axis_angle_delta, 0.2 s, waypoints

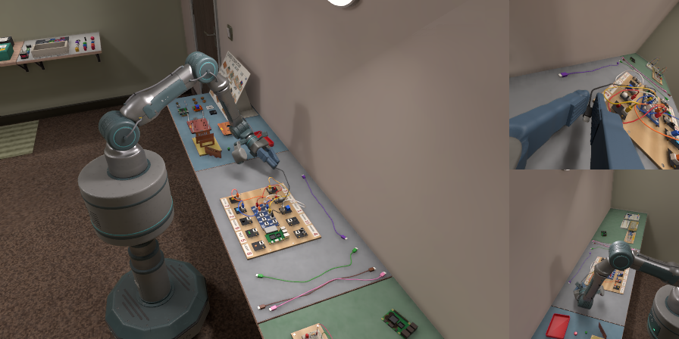R 573 -302 67, 3 -92 -40, -97 -12 20, 10. Base. Camera -439 -1294 1063, 54 60 -58, 73 -68 -3

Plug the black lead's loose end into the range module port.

position: -0.7 0.4 4.8; rotation: 0.02 0.02 -1.00 2.5; gripper: 0.7
base: 0.0 0.0 0.0
